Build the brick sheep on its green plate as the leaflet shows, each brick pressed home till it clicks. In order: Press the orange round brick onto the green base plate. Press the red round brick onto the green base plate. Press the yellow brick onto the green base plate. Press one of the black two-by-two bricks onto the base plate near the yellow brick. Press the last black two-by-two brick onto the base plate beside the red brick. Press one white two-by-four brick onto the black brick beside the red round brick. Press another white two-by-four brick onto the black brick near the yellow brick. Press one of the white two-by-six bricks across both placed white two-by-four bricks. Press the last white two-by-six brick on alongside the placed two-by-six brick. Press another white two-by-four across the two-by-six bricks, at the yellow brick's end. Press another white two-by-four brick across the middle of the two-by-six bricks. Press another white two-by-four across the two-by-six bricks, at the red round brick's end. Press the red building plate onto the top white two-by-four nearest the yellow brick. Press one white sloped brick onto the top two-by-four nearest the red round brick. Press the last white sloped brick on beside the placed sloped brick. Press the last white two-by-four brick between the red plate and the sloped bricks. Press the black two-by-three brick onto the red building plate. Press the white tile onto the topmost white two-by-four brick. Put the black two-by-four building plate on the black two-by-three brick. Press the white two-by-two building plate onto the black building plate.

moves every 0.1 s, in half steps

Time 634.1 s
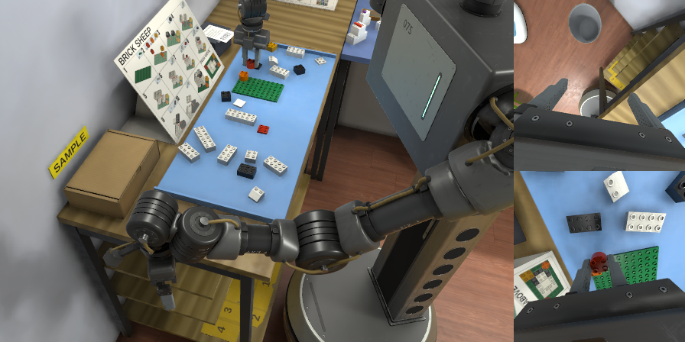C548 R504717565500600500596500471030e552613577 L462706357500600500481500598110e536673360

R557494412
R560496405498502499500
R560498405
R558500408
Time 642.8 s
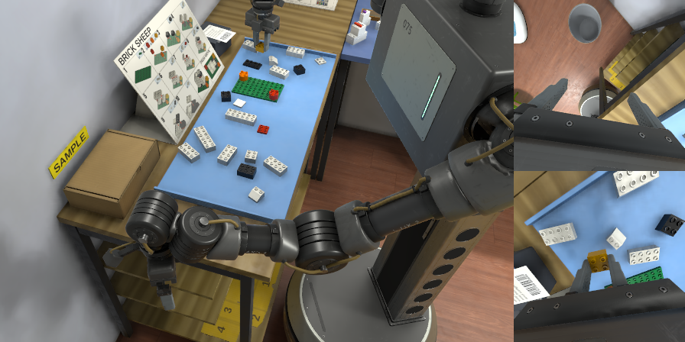C548 R510715586500600500587500450030e562612579 L462706356500600500481500598110e536673360

R455500397500484500500
R454500395500484500500
R454502397500484500500
R454502397498484499500
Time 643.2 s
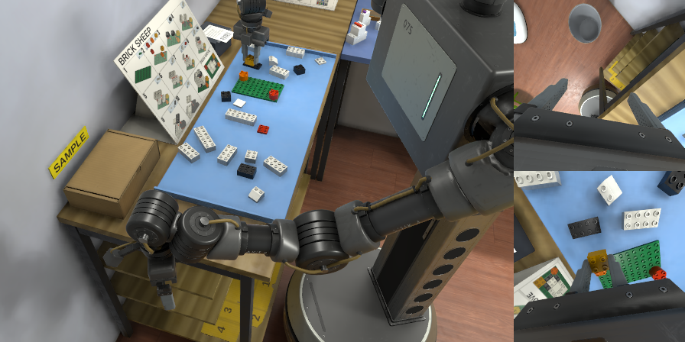C548 R501715566500600501591500459030e553613577 L462706357500600500481500598110e536673360

R454502397498484499500
R454502399499486502500
R461514413499488502500
R472532438500492500500
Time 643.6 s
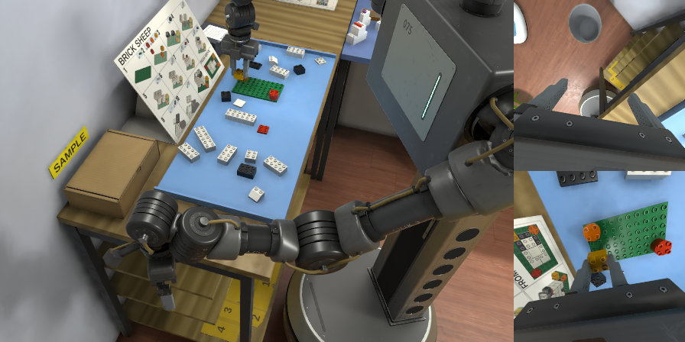C548 R493716549500600500595500468030e540615572 L462706356500600500481500598110e536673360

R484540464498494499500e458514476
R494536484e475506486
R500522496e491504496
hold
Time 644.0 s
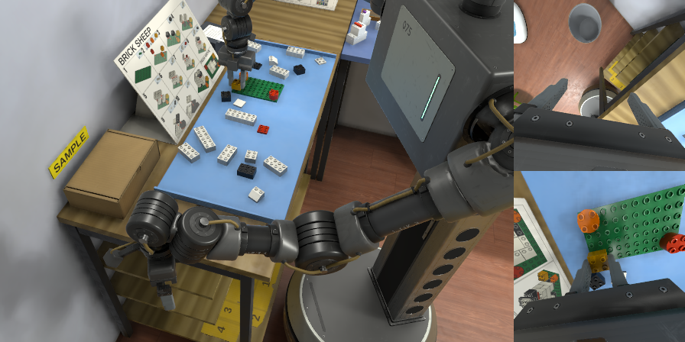C548 R491723544500600499595500470030e534618568 L462707357500600500481500598110e536673360

R500500500502500501500
hold
hold
R501504503
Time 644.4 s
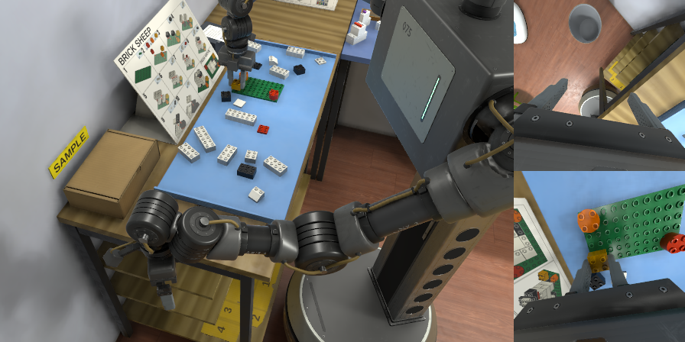C548 R491723545500600500595500470030e534618568 L462706356500600500481500598110e536674360

R501508503
R501508503
R500508500
hold
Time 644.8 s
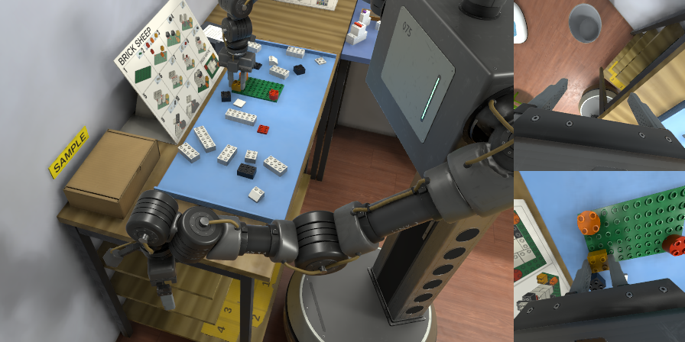C548 R491725545500600500595500470030e534618568 L462706356500600500481500598110e536674360

hold
R501500498
R502500496
hold
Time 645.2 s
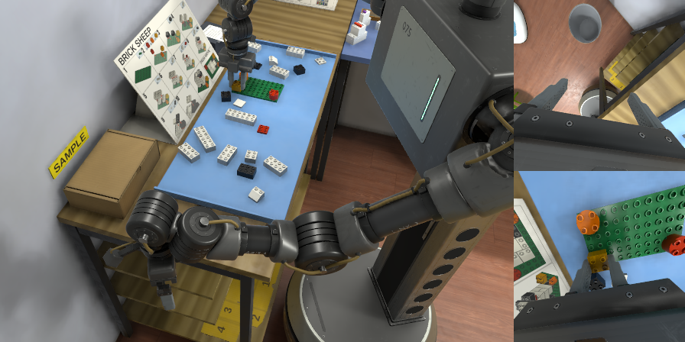C548 R491725545500600500595500470030e534618568 L462706357500600500481500598110e536674360

R500502496
hold
R501504498
R499508502
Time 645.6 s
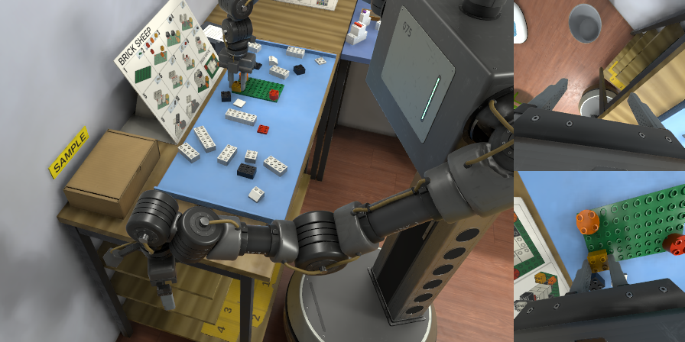C548 R491725544500600500595500470030e534619568 L462706356500600500481500598110e536674360

R498514504
R500522504
R500528504
R500530504
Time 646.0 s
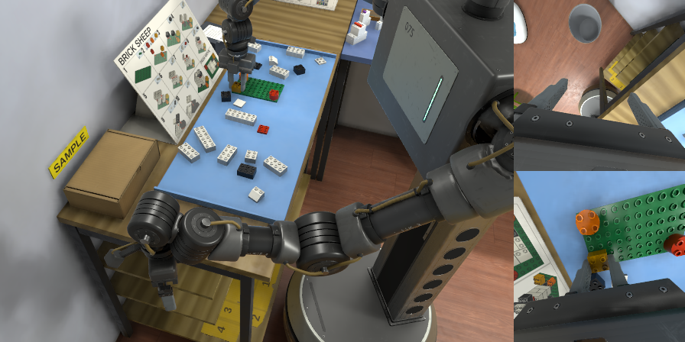C548 R491726544500600500595500470030e533619568 L463706356500600500481500598110e536674360

hold
hold
hold
hold
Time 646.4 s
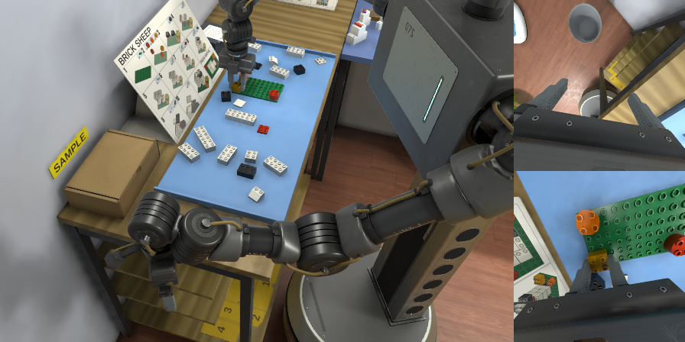C548 R491726544500600500595500470030e533619568 L463706356500600500481500598110e536674360

R500518504
R500508504
R500504504
R500500504500500500512
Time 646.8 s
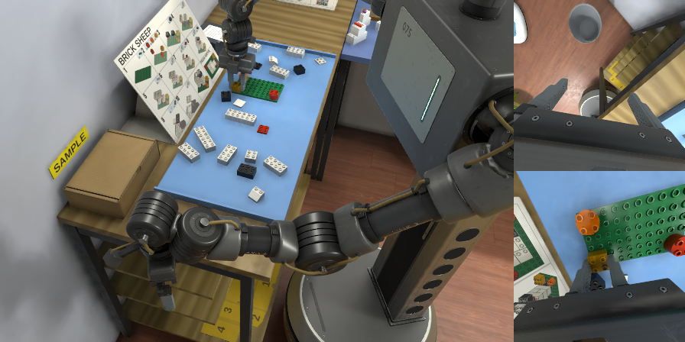C548 R491726545500600500595500470030e534619568 L462707356500600500481500598110e536674360

hold
hold
R500498500
R501496498
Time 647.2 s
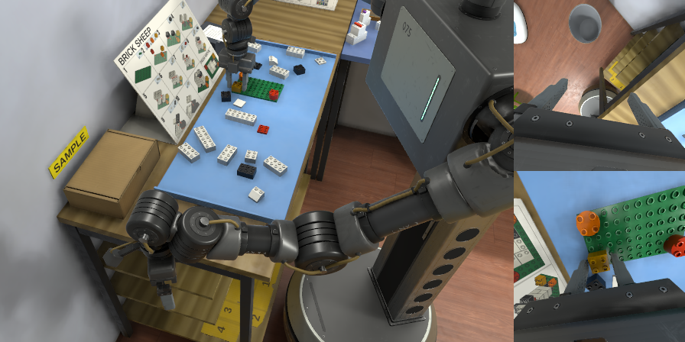C548 R491726545500600500595500470042e534619568 L462706357500600500481500598110e536674360

R501484498
R499472497500498500500
R491460491500486500500
R483460481500474500500
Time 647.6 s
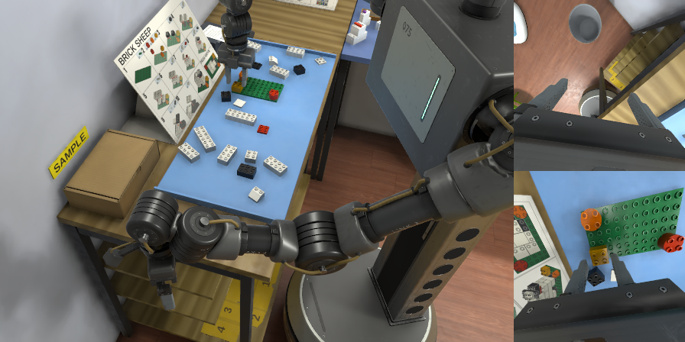C548 R490720544500600500597500476042e535617569 L462706357500600500481500598110e536674360

R475472468500464500500
R468488461500460500500
R467502458500460500500
R468510461500462500503
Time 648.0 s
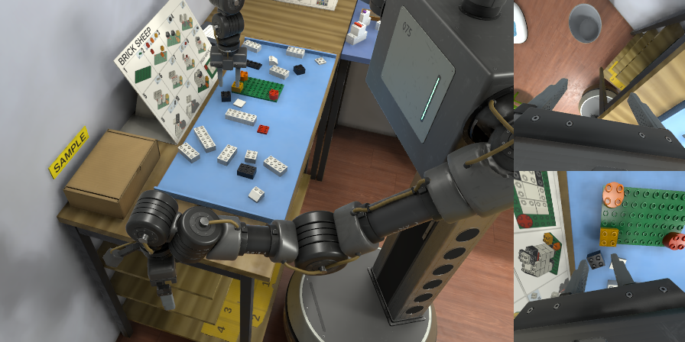C548 R484718536500600500600500502042e529617565 L462706356500600500481500598110e536674360

R479518475500472500500
R490520489500484500500
R499516497
hold
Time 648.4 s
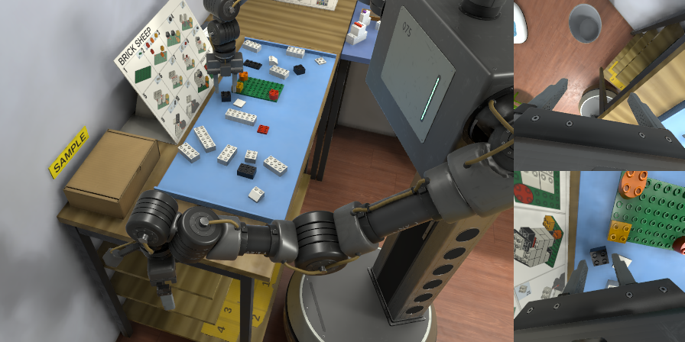C548 R482721534500600500599500512045e525619562 L462706357500600500481500598110e536674360

hold
hold
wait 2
R500512500
R501524498e491506491
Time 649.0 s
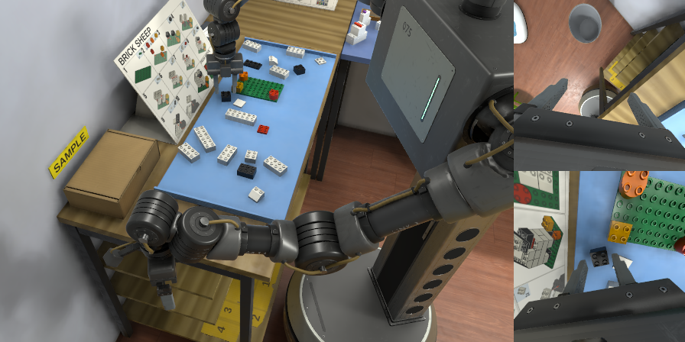C548 R482723534500600500599500512045e525619562 L462706357500600500481500598110e536674360

R501530498
R501524498
R500516500
R500508500
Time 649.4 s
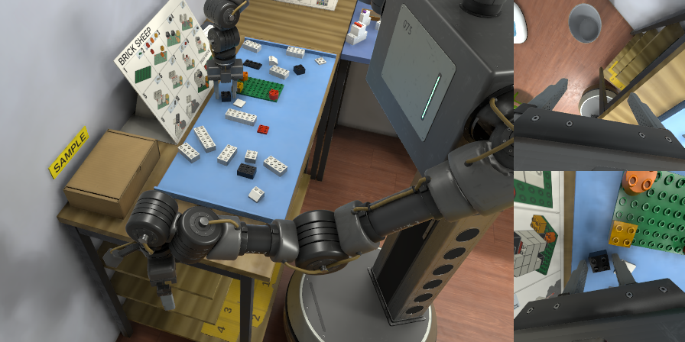C548 R482727534500600500599500512045e523621560 L462706356500600500481500598110e536673360

hold
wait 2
R500498500502500501460
R500498500502500501460
R501500498500500500460
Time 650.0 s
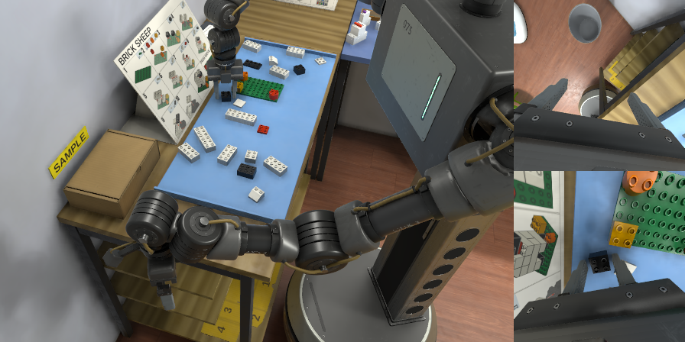C548 R482727534500600500599500512045e523621560 L462706356500600500481500598110e536673360

hold
R500500500500500500469
hold
R502494501
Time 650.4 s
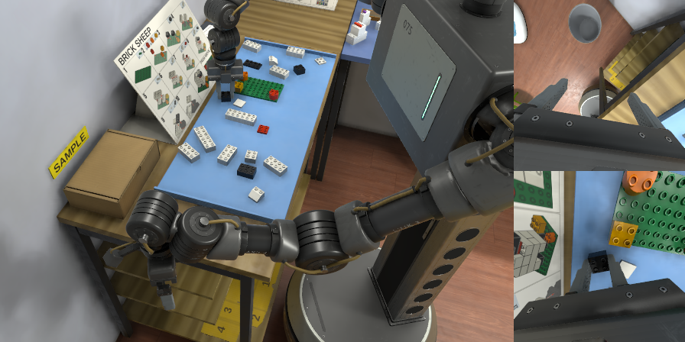C548 R482727534500600500599500512030e523621560 L462706356500600500481500598110e536673360

R502480501500502500500
R504466502500506500500
R508456506500514500500
R524456520500522500500
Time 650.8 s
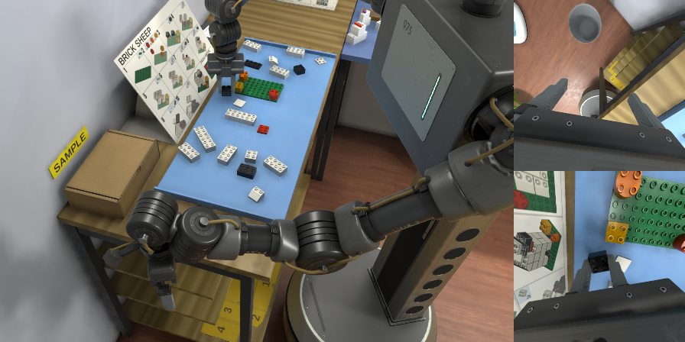C548 R483720535500600500600500506030e525618562 L462706356500600500481500598110e536673360

R544462538500530500500
R562474551498534499500
R571482560498538499500
R566494557500534500500
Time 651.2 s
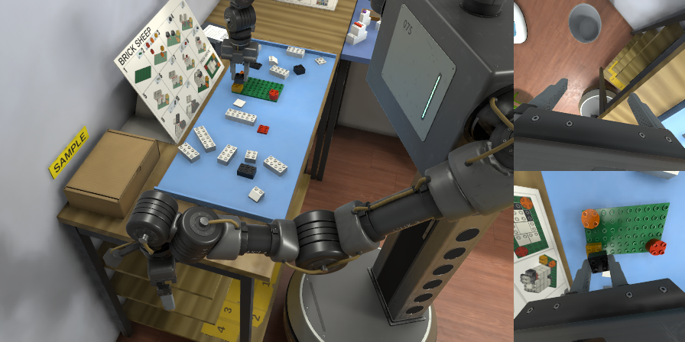C548 R495715545500600500598500482030e538615571 L462706357500600500481500598110e536673360

R554508545500528500500
R536518528501520498500
R517522515
R504518506
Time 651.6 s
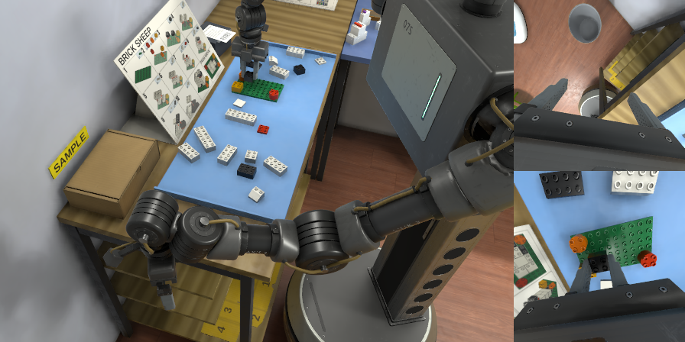C548 R501719550500600500596500471030e546615574 L462706356500600500481500598110e536673360

R500510500
hold
hold
hold
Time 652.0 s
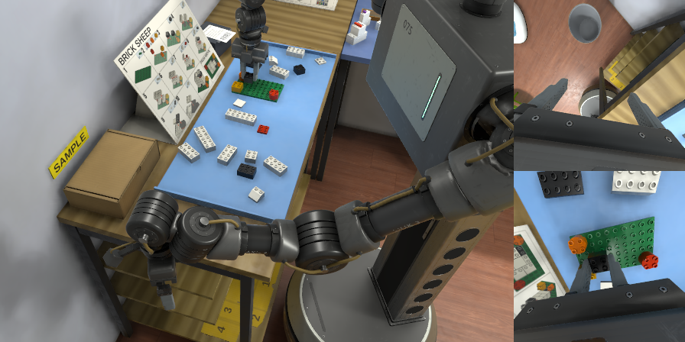C548 R502720550500600500596500471030e545615574 L462706357500600500481500598110e536673360

R500506500
R500512500
R500516500
R500516500
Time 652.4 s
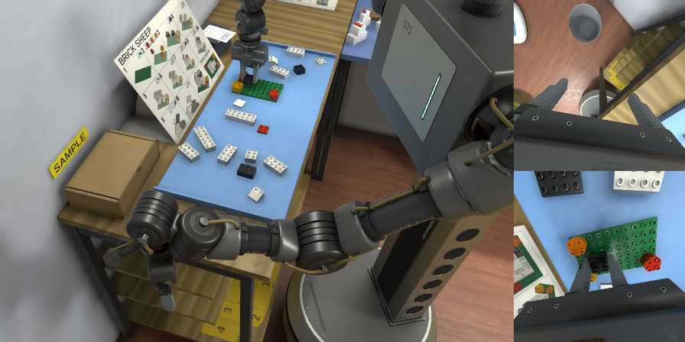C548 R501722550500600500596500471030e545616574 L462706357500600500481500598110e536673360

R500514500
R500514500
R500512500
R500510500
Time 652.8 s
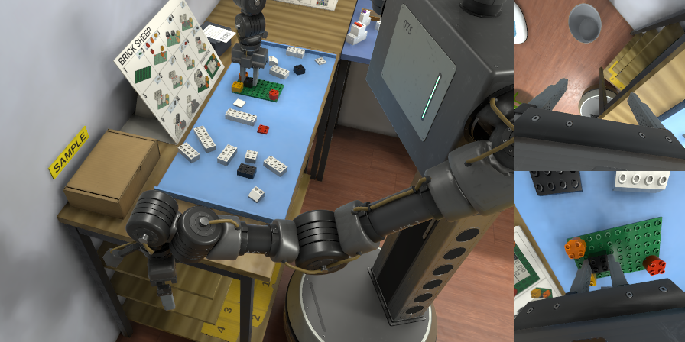C548 R501725550500600500596500471030e544617573 L462706357500600500481500598110e536673360

hold
hold
R500508500
R502514501
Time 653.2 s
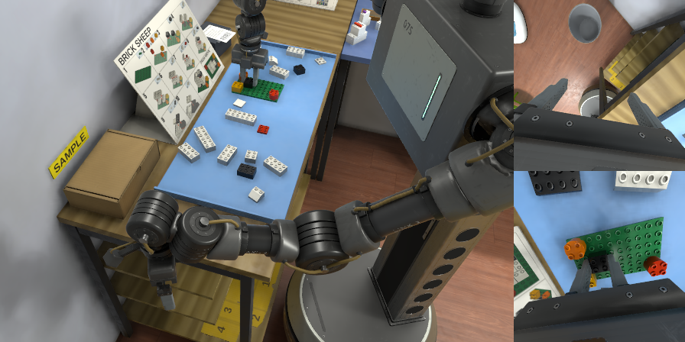C548 R501725550500600500596500471030e543617573 L462706356500600500481500598110e536673360

R502522501
R502528501
R502530501
R502530501500500500500
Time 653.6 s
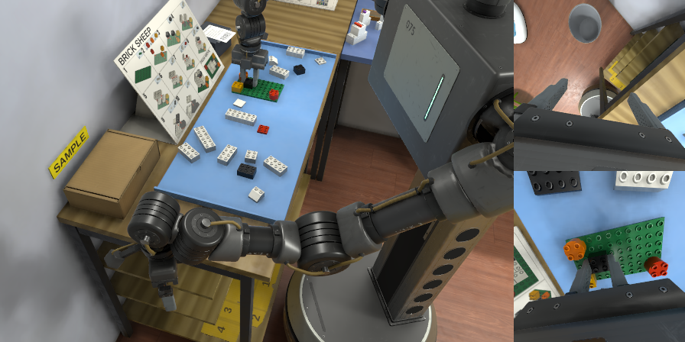C548 R501726550500600500596500471030e543618573 L463706356500600500481500598110e536673360

hold
hold
hold
R502518501
R502508501
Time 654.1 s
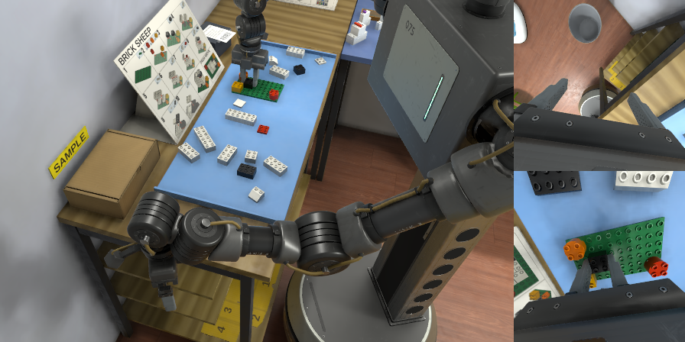C548 R501726550500600500596500471030e543618573 L463706356500600500481500598110e536673360

R502502501
R502500501500500500512
R500498500
hold
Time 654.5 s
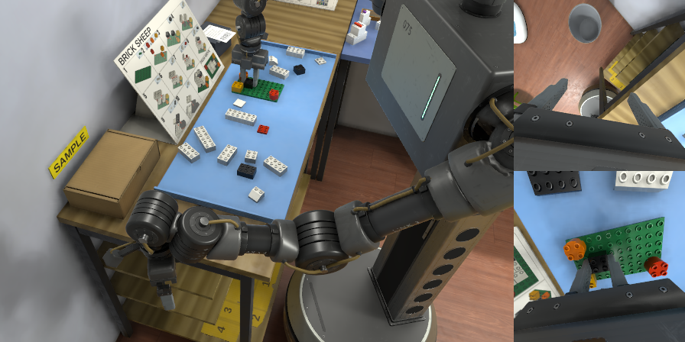C548 R501726551500600500596500471031e544618573 L462706356500600500481500598110e536673360

hold
R500498500
R500486500
R504470502
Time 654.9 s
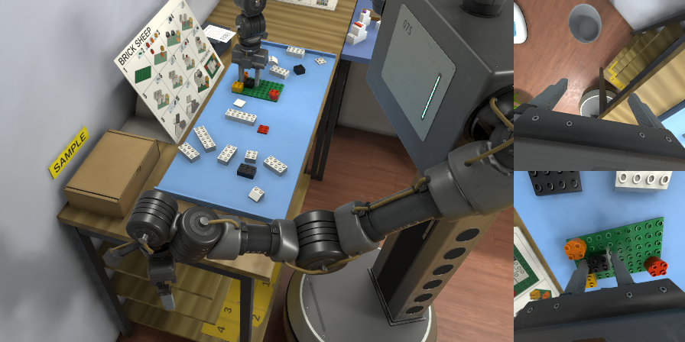C548 R501725551500600500596500471042e544617573 L462706357500600500481500598110e536673360

R514450507500492500500
R531440514500482500500
R556454531500472500500
R577478543500464500503
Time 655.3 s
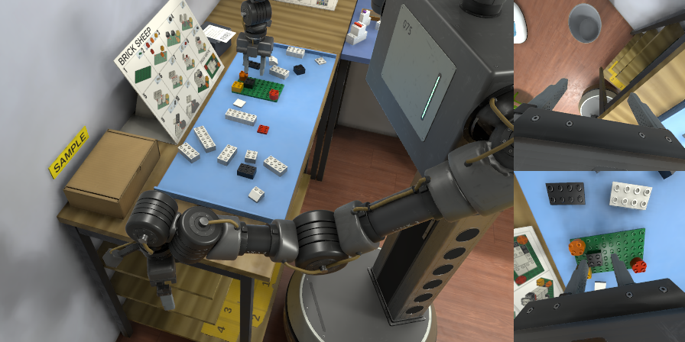C548 R507715554500600500598500481042e553613577 L462706356500600500481500598110e536673360

R591494551500460500500
R593498552500458500500e601490521 Le499500502
R593500550500458500500
R591500547498458499500
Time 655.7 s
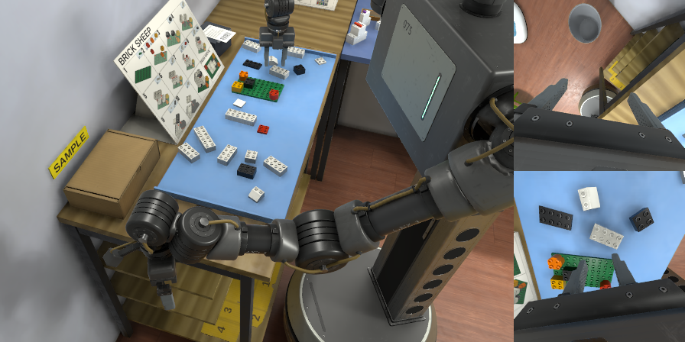C548 R523714562500600500600500505045e573611581 L462706357500600500481500598110e536673360

R592500550500458500500
R587502550500460500500
R574518541500466500500e563490498
R556534531500474500500e534500498
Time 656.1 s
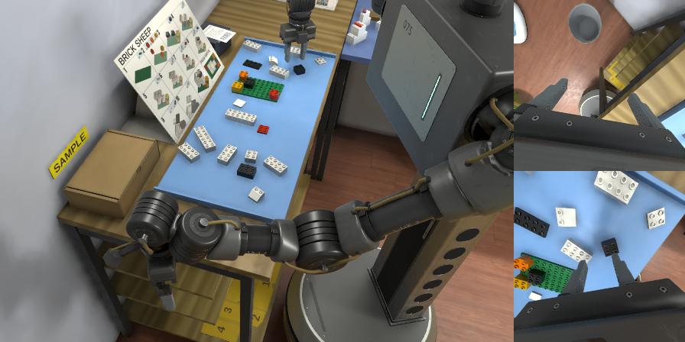C548 R542715573500600500594500535045e589607581 L462706356500600500481500598110e536673360

R530538516500484500500e511508501
R512530508
R501516503
R500506500
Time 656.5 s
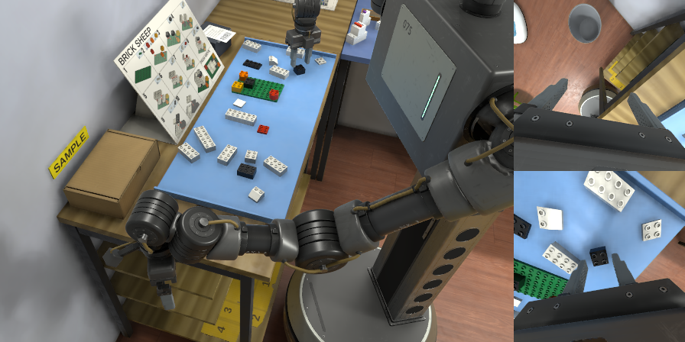C548 R546721575500600500591500541045e590609581 L462706357500600500481500598110e536673360

hold
hold
hold
R499512497
